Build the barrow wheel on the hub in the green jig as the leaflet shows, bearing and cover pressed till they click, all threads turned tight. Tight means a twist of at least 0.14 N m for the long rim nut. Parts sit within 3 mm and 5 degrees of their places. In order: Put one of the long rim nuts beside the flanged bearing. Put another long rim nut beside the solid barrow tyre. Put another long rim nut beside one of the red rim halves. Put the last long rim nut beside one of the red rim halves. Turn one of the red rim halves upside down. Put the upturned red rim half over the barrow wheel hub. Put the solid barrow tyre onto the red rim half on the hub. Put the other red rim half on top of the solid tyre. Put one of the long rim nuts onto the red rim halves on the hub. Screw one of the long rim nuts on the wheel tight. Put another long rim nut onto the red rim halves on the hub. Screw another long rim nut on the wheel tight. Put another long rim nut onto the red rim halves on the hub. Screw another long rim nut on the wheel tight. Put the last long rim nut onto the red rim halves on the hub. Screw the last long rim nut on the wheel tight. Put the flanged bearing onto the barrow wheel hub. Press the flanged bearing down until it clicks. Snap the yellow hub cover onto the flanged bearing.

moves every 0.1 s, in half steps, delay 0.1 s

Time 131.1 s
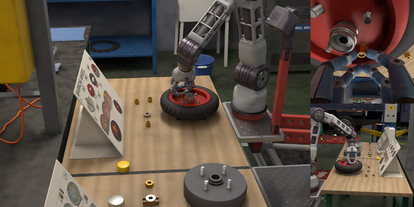C527 R521694653490589545402500478014t517484647i518515646m482506647r482494647e590589677

Rt500498499i500502499m500502499r500498499
Rt501495500i500505500m500506500r500494500
Rt501494501i500507501m500510500r500490500
Rt501497501i500505501m500510500r500490500
Ri500502501m500507500r500493500
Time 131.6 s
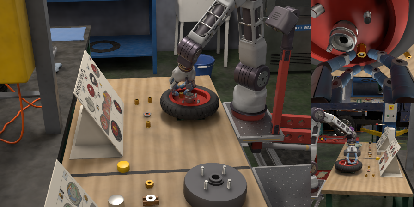C527 R521694653490589545402500479024t518480646i518520646m482512646r482488646e590589677

Rt500502500i500499501
Rt500502500
hold
hold
hold
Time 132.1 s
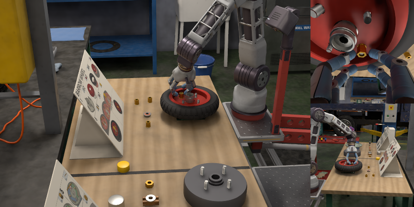C527 R521694653490589545402500479024t518481647i518520647m482519646r482482646e590589677

Ri500499500
hold
R500502500i500499500
Ri500499500
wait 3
R495474496498502499500
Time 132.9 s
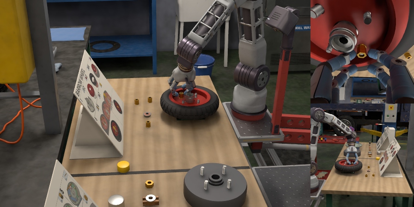C527 R521694653490589545402500479023t518481647i518519647m482519646r482482646e590589677

R488450488497508501500t500498500i500502500m500502500r500497500
R469450465496524500500t500496500i500504500m500505500r500495500
R445464440494540499500i500504500
R426480418492552499500
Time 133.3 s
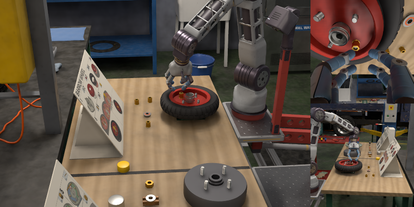C527 R517686648495590543400499491027t518478647i518521647m482521646r482478646e589590677

R419492411494560499500
R415512409496564498500
R420528413499564497500
R432554425503564497500
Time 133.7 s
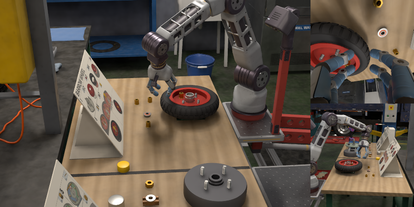C527 R500685629514591538406501534031t518477647i518523647m482523646r482477647e568599662

R445574440505562498500
R461576459505550498500
R475564476503536497500
R489538489503520499500
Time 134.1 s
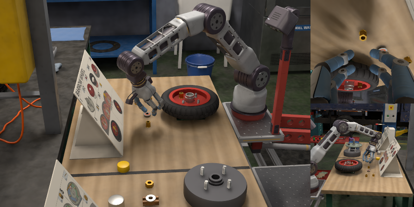C527 R490699618531590532427500568031t518477647i518523647m482524646r482477647e548615650

hold
hold
hold
R497514501500498500500
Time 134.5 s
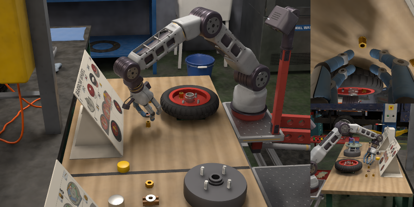C527 R490702617533589531431500572031t518477647i518523647m482524646r482477647e544618648

R497530501
R499536502501498498500
R499530502
R500520500
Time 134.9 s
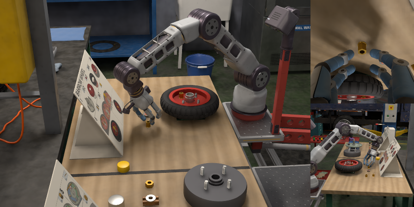C527 R489708618533589532430500571031t518477647i518523647m482524646r482477647e543620648

R500506500
hold
Rt500502500i500498500m500499500r500502500
Rt500505500i500495500m500496500r500505500
Ri500495500
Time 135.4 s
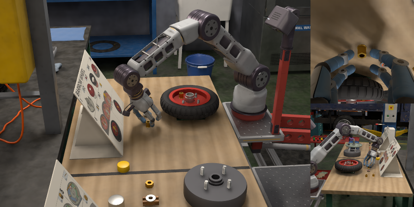C527 R489710618533589532430500571029t518478647i518522647m482523646r482477646e542621647

Rt500505500i500494500m500496500r500505500
Rt500505500i500494500m500496500r500505500
Rt500505500i500494500m500496500r500505500
Rt500505500i500494500m500496500r500505500
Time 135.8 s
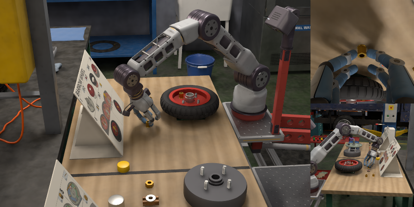C527 R489710618533589532430500571016t518484647i518516647m482518646r482483647e542621647

Rt501500500i500499499m500496500r500505500
Rm500496500r500505500
Rm500496500r500505500
Rm500496500r500505500
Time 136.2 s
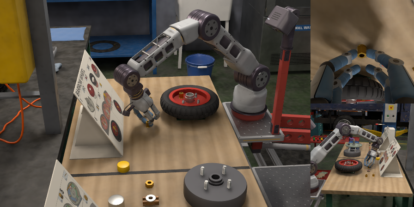C527 R489710618533589532430500571016t519484647i518515647m482514646r482489647e542621647

Rm500496500r500505500
Rm500496500r500505500
Rm500495500
Ri500500501m500495500
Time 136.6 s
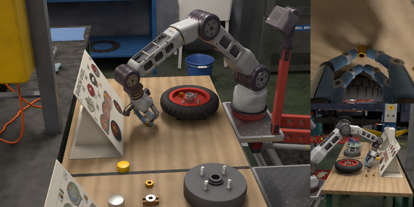C527 R489710618533589532430500571016t519484647i518515646m482510646r482494647e542621647

Rm500495500
Rt500505498i500494498m500494497r500507497
Rt500510496i500486494m500488493r500514493
Rt500514494i500481491m500483490r500520489
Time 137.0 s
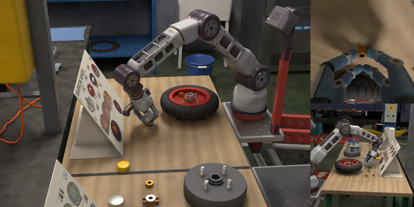C527 R489710618533589532430500571014t519485646i518515647m482507647r482495647e542621647

hold
hold
R500478500i500483493
R502456501499502502500
R509438504498512504500
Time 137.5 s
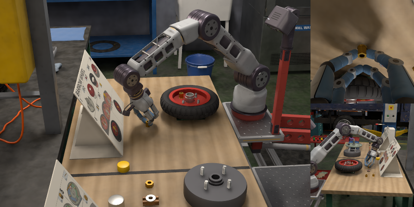C527 R489708618533589532430500571012t519486646i518514646m482507646r482496646e543620647

R517432507498524506500
R529412513495540507500
R547402518495554507500
R571414526496564505500
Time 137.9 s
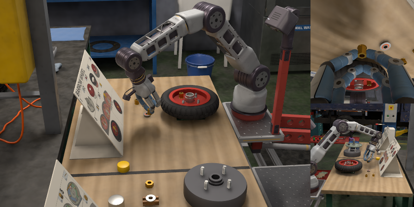C527 R492696618533590526439499579012t519486646i518514646m482507646r482496646e549612653

R592440533497566503500
R610466538497566501500
R619486542497566497500
R622500541497564492500
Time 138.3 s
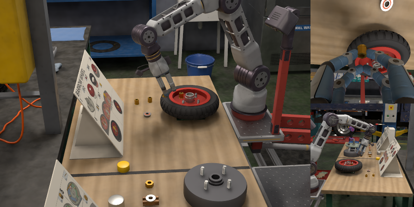C527 R508680624537593507481500598012t519486646i518514646m482507646r482496646e567597668

R618508540498560490500
R599520534500550489500
R576530526499540491500
R543538516501524494500
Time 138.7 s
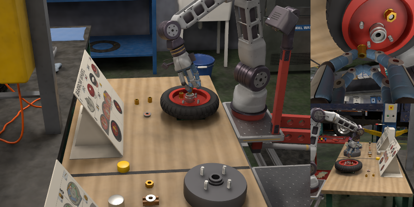C527 R536681632541590486530501595012t519486646i518514646m482507646r482496646e588589682

R520536509502510496500
R504524502501502498500
hold
hold
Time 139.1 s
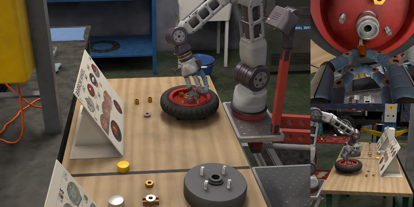C527 R542688634542589481541500591012t519486646i518514646m482507646r482496646e592588684

R500500500
R500502500
R503506497
R504508495
R504512495
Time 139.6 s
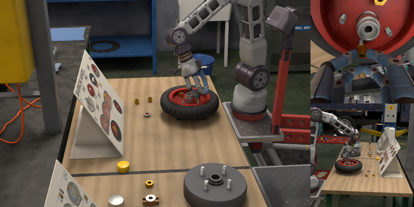C527 R542688634542589481541500591012t519486646i518514646m482507646r482496646e591588683

R501516498
R500520500
R500518500
R500510500
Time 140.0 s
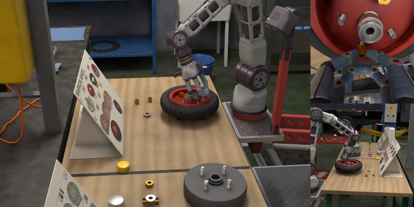C527 R543692633542589481541500591012t519486646i518514646m482507646r482496646e590589683

R500504500
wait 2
Rt500509497i500487495m500488494r500514493
Rt500503499i500495498m500496498r500505498
Rt500499500i500501500m500501500r500499500
hold
Rt500499500r500499500
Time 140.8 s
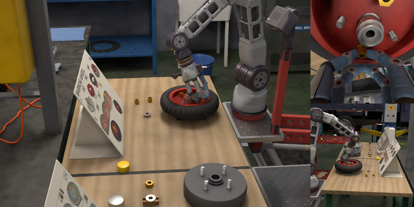C527 R543693633541589481541500591014t519485646i518516646m482508646r482495647e590589682

Rt500499500i500501500m500501500r500499500
Rt500497500i500503500m500502500r500498500
Rt500494500i500506500m500507500r500493500
Ri500505500m500509500r500490500
Rt500498500i500502500r500489500
Ri500499500m500505500
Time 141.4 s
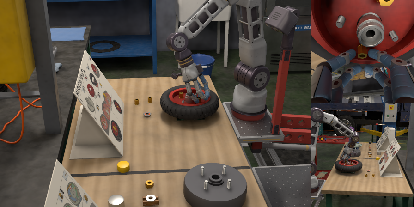C527 R543693633542589481541500591025t519480646i518521646m482514646r482489647e589589682

Rt499502500i500498500
hold
hold
R500498500500512500500
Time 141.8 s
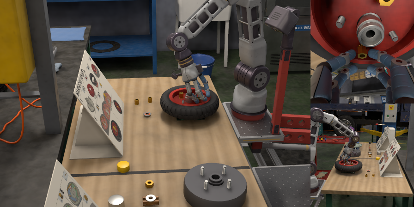C527 R543693633542589481541500591023t518481646i518520646m482518646r482481647e589589682

R498498499500522500500
R499498502500526500500
R503500499500526500500
R519500497500526500500
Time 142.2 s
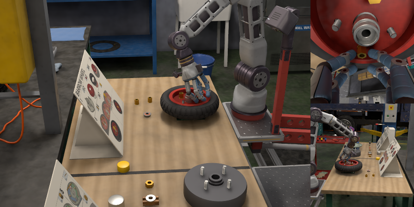C527 R543693633538589475554500584022t518481646i518519646m482518646r482481647e591588684

R529500499500524500500
R503500519500516500500
R467500532
R454502511t501505499
